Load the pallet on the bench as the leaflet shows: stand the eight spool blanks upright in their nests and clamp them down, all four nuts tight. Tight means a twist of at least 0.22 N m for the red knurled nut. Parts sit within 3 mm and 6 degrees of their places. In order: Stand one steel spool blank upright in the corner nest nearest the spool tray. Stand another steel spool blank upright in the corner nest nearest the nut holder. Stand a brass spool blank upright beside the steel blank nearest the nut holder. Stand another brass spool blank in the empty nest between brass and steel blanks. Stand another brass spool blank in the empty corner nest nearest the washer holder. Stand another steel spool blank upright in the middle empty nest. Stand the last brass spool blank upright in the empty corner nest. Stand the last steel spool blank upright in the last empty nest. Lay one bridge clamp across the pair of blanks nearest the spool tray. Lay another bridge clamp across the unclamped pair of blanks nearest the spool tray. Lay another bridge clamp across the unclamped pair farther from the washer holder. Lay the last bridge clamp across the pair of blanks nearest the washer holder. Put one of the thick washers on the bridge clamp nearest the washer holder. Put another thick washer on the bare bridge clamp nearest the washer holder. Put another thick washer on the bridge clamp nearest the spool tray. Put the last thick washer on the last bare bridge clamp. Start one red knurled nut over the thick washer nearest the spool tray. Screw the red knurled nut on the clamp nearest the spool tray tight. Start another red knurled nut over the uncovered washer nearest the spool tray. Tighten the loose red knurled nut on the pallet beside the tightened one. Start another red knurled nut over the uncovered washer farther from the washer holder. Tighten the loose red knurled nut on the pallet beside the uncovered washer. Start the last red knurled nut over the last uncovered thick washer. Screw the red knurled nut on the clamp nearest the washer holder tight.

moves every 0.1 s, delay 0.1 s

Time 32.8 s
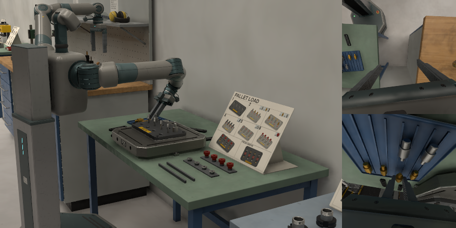C514 R469667882447575460561500420025e500587830 L384583994500600500437500578128e307523957

R506457479513486487500
R508460473514485487500
R510463469514485487500
R511467466515485488500
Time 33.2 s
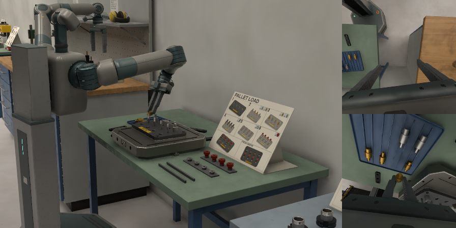C514 R471654875466587465572500431025e503571820 L384583994500600500437500578128e307523957

R512470463515485488500
R513474461516485489500
R513477459516485489500e505476435
R513479457517485490500e504484429
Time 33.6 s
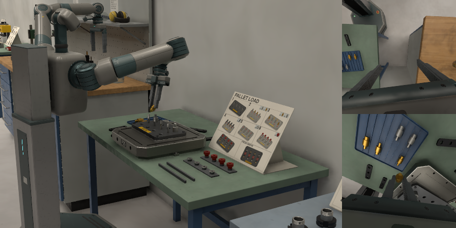C514 R475645864484596477583500444025e505559802 L384583994500600500437500578128e307523957

R513481457517485491500e502490424
R514484456517485492500e500499418
R514486455517485493500e497508414
R514488455518485493500e493517408
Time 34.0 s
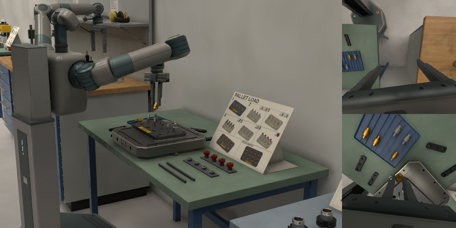C514 R479639850497600494591500459025e505555778 L384583994500600500437500578128e307523957

R514489454518485494500e487525404
R514491454519485495500e479533401
R514493454519485496500
R514495454519485496500
